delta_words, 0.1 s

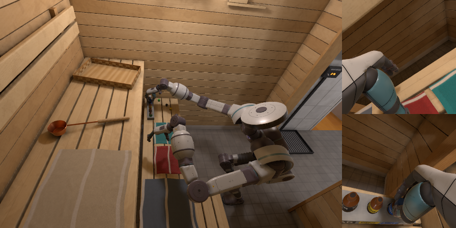R -88 1142 1360, -2 100 1, -97 -2 25, 13, tips 23 41 152, 30 73 153, 5 76 154. L 23 1061 813, 0 100 0, 100 0 4, 119, tips 22 14 152, 30 -130 154, 6 -130 154. Base. Camera 1230, 8 69 72, 99 -11 0

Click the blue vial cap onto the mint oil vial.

R down 17 tipright 1 close 13t502525491i499485495m502492497 L left 1 down 1 away 1 tipaway 0 B500500500
